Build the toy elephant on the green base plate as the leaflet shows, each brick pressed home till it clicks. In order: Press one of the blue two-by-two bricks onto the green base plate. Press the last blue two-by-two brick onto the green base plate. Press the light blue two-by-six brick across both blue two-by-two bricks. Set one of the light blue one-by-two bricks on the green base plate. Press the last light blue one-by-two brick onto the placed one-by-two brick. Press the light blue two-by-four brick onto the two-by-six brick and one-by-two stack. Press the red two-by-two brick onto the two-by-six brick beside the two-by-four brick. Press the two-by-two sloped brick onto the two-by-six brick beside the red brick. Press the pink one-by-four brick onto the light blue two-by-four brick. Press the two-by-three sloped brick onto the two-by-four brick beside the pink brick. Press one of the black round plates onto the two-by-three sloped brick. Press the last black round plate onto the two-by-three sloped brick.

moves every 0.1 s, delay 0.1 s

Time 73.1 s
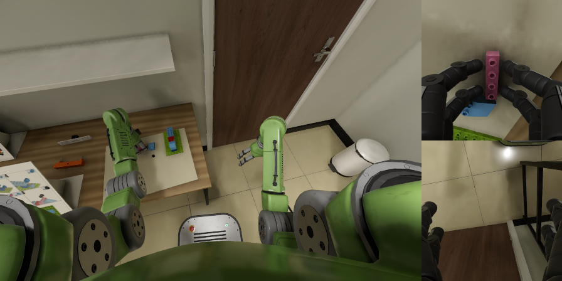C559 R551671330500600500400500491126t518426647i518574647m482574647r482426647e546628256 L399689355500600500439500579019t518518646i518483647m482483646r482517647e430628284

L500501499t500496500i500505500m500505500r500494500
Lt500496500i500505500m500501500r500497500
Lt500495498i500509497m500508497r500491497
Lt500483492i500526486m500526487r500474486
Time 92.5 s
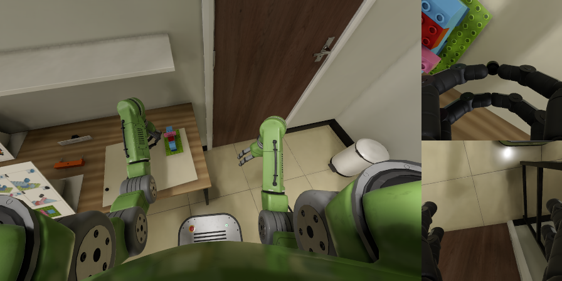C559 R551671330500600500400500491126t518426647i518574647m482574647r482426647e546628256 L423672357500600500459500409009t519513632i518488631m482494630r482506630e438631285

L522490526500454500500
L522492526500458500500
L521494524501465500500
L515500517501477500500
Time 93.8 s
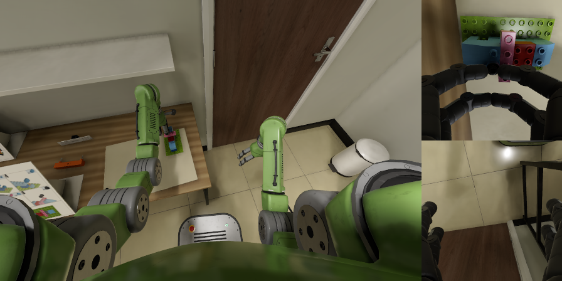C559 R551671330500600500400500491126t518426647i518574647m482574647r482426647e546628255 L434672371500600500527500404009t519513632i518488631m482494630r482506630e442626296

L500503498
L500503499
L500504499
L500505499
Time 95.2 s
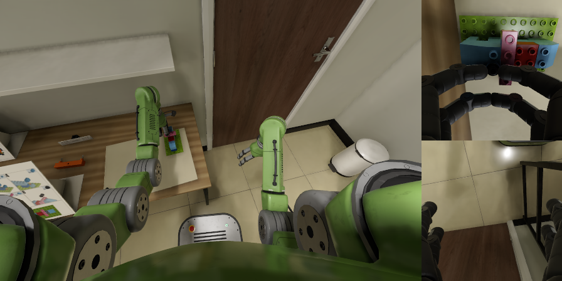C559 R551671330500600500400500491126t518426647i518574647m482574647r482426647e546628256 L434673372501600501527500404010t519514630i518488631m482494630r482506630e441627297

L500500498t500502500i500498500m500498500r500502500
L500499498t500503500i500497500m500498499r500502499
L500497498t500504500i500497500m500497499r500503499
L499491498t500507501i500495500m500491500r500510500
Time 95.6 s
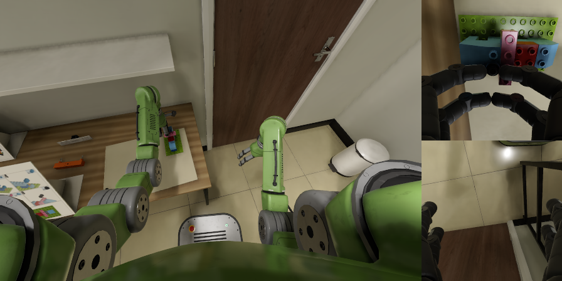C559 R551671330500600500400500491126t518426647i518574647m482574647r482426647e546628255 L434673371500600500527500404014t519516630i518486630m482492630r482508630e442627296

L497486496500501500500t500503501i500497501m500491501
L488490486500507500500t500499500i500498500
L477498474500515500500
L466504464500525500500
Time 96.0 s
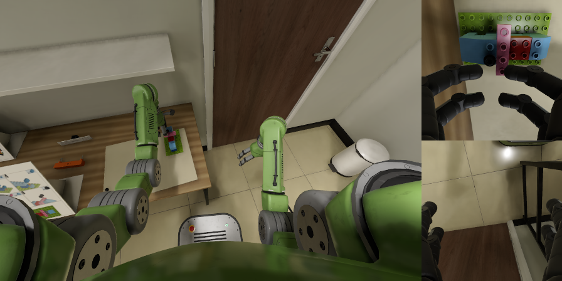C559 R551671330500600500400500491126t518426647i518574647m482574647r482426647e546628255 L430669367500600500520500402020t519519630i518482631m482483630r482517630e440628292

L460507457500533501500
L457509454500539501500
L457510453499544500500
L456511453499547501500
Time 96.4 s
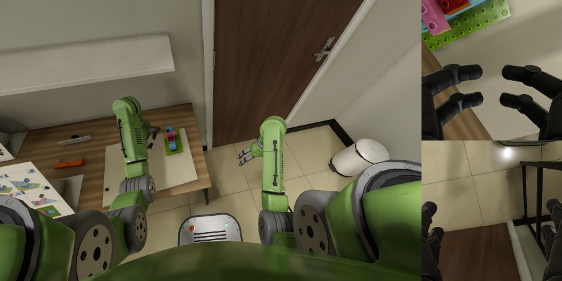C559 R551671330500600500400500491126t518426647i518574647m482574647r482426647e546628256 L416672352500600501478501402020t519518630i518482630m482482631r482518630e437633281

L456511453499549501500
L456511453499549501500
L456511453499548501500
L457511453499546501500
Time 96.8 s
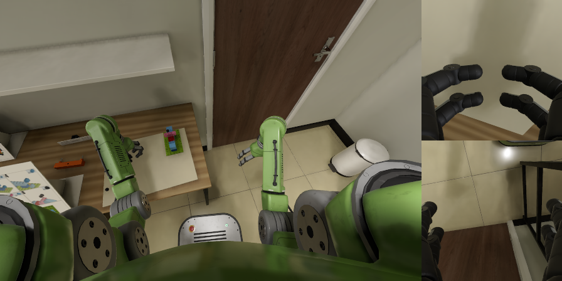C559 R551671330500600500400500491126t518426647i518574647m482574647r482426647e546628256 L395677330500600501415501447020t519518630i518482630m482482631r482518630e433636265

L457510453499544501500
L459510456500538501500
L463509460500532501500t500503500i500497500m500497500r500503500
L472507469499523501500
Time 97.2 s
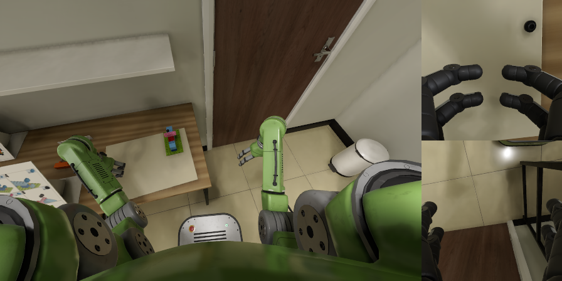C559 R551671330500600500400500491126t518426647i518574647m482574647r482426647e546628256 L380681313500600501400500498020t519518630i518482630m482482631r482518630e432636259

L481504478499514501500m500497500
L490502488
L497500496500502501500
hold
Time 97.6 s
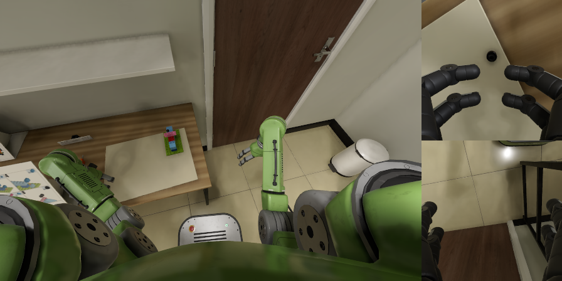C559 R551671330500600500400500491126t518426647i518574647m482574647r482426647e546628256 L371683303500600500402500521025t519521630i518479631m482479631r482520630e431635257

hold
hold
hold
hold
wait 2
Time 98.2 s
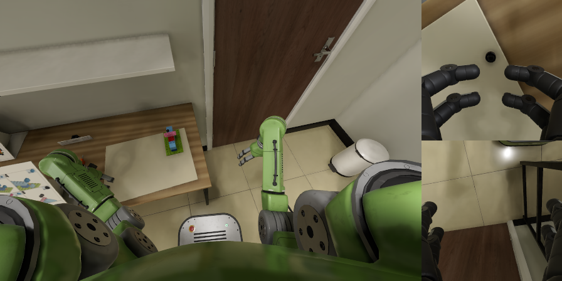C559 R551671330500600500400500491126t518426647i518574647m482574647r482426647e546628256 L371683303499600500402499522025t519521630i518479631m482479631r482521630e431635257

L501508500
L502516500500500499500
L502517500
L501515499
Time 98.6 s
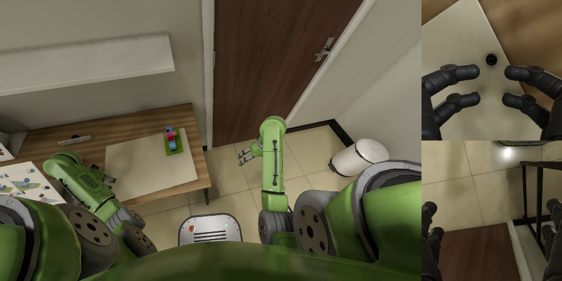C559 R551671330500600500400500491126t518426647i518574647m482574647r482426647e546628256 L371688304500600500402500522025t519521630i518479631m482479631r482521630e431636257

L500514499
L500512499t500496500i500503500m500503500r500497500
L501507499t500494500i500505500m500505500r500495500
L501503499i500505500m500505500
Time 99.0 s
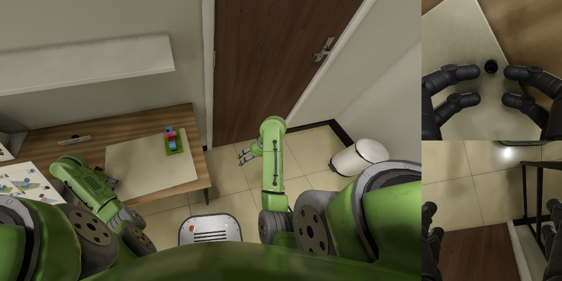C559 R551671330500600500400500491126t518426647i518574647m482574647r482426647e546628256 L371693304500600500402500522022t519518630i518481631m482480631r482519630e431638256

Lt500497500i500505500m500505500r500495500
Lt500498500i500505500m500505500r500495500
Lt500498500i500505500m500505500r500495500
Lt500497500i500505500m500505500r500495500
